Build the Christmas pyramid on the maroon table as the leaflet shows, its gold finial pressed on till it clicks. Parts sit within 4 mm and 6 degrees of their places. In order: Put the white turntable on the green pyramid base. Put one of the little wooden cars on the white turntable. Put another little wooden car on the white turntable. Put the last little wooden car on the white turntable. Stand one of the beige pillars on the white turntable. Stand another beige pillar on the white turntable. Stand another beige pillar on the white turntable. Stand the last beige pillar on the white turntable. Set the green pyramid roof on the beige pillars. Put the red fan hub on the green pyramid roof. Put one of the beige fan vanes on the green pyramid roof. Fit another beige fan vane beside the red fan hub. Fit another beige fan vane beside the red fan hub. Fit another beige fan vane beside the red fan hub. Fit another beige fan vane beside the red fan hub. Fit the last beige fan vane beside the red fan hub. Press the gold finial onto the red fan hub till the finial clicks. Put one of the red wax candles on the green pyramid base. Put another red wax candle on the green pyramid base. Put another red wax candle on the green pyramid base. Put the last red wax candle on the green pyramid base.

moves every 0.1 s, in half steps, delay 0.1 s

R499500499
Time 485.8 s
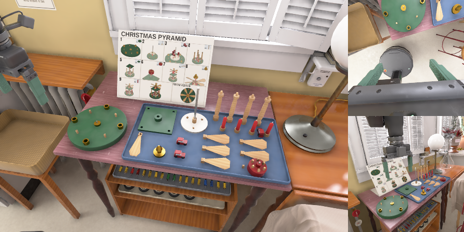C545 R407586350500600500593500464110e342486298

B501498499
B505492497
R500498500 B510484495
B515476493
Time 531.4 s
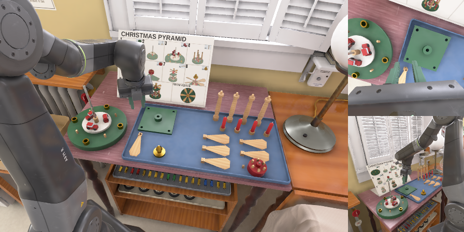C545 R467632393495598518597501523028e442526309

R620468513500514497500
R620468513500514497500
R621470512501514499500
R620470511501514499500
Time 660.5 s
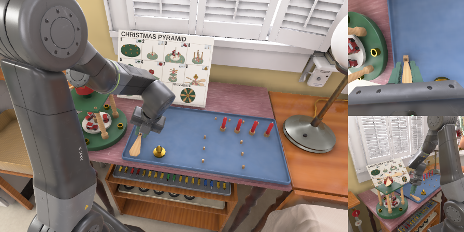C545 R469654378465592517592537488020e453530319

hold
hold
R499498499501500499489
hold
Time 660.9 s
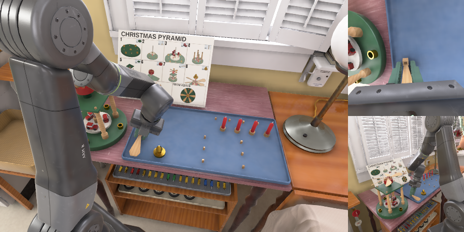C545 R467658378465592517592537488020e453531322

R499500499500500500500
hold
hold
hold
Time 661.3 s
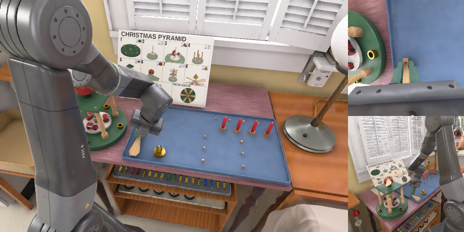C545 R467658378465592517592537488013e453530322

R501500499500500500496
hold
R500500497500500500504
R499500499
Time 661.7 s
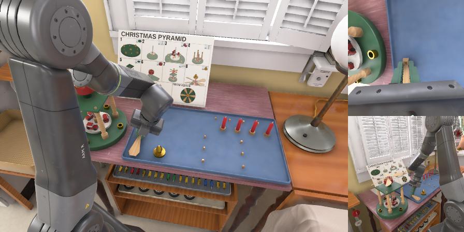C545 R467658378465592517592537488013e453531322

hold
R499496499
R503478497
R506454497
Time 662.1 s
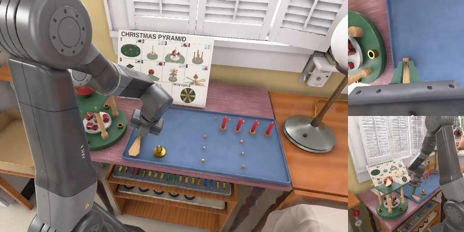C545 R467657378465592517592537488013e453530321

R502426496499494496500
R496404498497488491500
R490388498495484489500
R486382500492482486500
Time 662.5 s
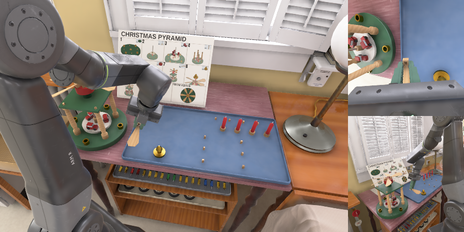C545 R467640378468594514594533493013e448527310

R483378502492480486500
R480378502493478484500
R476380504492478483500
R466386508492478483500
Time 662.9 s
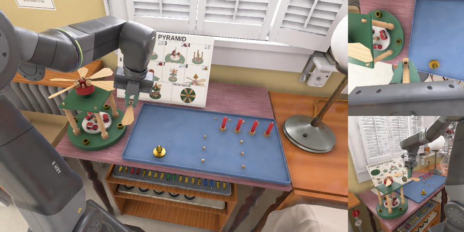C545 R463614378479598505598521506013e441524297

R447406517492476486500
R427430528493476487500
R411462537492476488500
R404486541492478491500
